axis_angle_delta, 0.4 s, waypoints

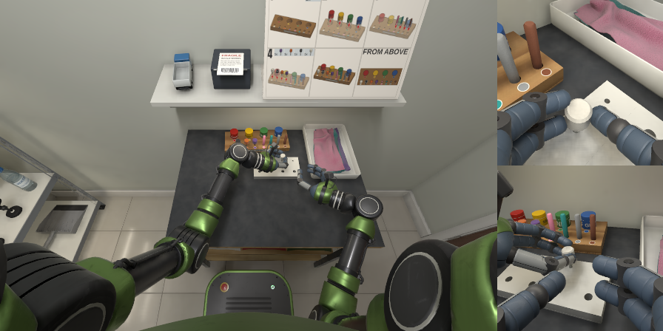R 501 -215 126, 89 32 -31, 34 -94 0, 22, tips 0 -21 146, 12 19 147, -12 19 147. L 611 -144 60, 57 -63 -53, -74 -67 0, 16, tips 0 16 145, 12 -16 147, -12 -17 147. Base. Head 0 57. Camera 103 -1 787, 54 0 -84, 0 -100 0

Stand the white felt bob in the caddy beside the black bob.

right gripper: 2.3; thumb: 0.0 0.0 0.0; index: 0.0 0.0 0.0; middle: 0.0 0.0 0.0
left position: 0.0 -0.1 0.7; gripper: 0.1; thumb: 0.0 -0.7 -0.2; index: 0.0 0.7 -0.2; middle: 0.0 0.6 -0.2
base: 0.0 0.0 0.0
